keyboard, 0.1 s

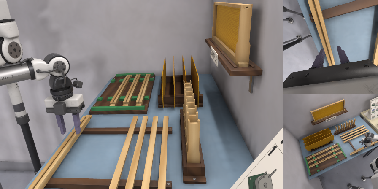R -268 384 700, 1 100 0, 99 -1 -12, 41. Base. Camera 458, -3 36 93, 100 7 0

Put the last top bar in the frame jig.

> a5 f4 s8
